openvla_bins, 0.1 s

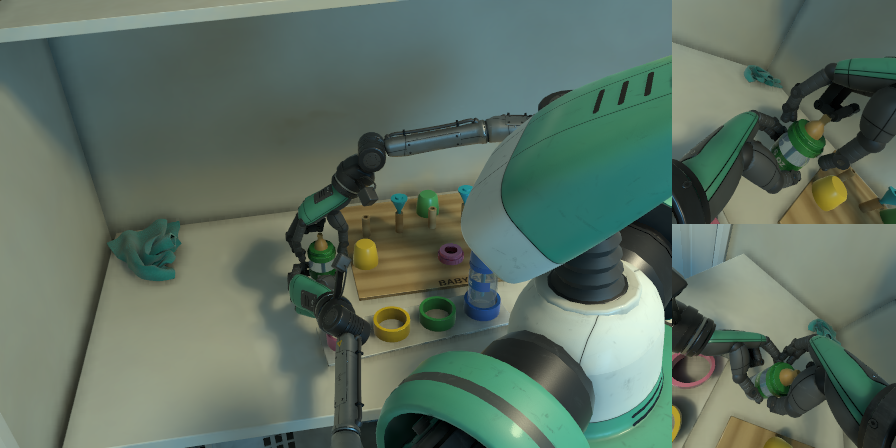R -28 51 1255, 6 81 58, -99 10 -3, 59, tips 15 10 124, 24 84 125, 6 84 125, -10 40 66, -21 39 59. L -29 93 1290, 27 -26 93, 96 10 -26, 45, tips 16 -12 124, 24 -71 125, 7 -73 125, -10 -43 56, -22 -42 51. Base. Camera 883, -6 -82 -57

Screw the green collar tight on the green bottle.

128 128 128 126 98 107 158 128 128 128 128 128 128 128 128 128 128 128 128 128 128 128 128 128 128 128 128 128 80 128 128 128 128 128 128 128 128 128 128 128 128 128 128 128 128 128 128
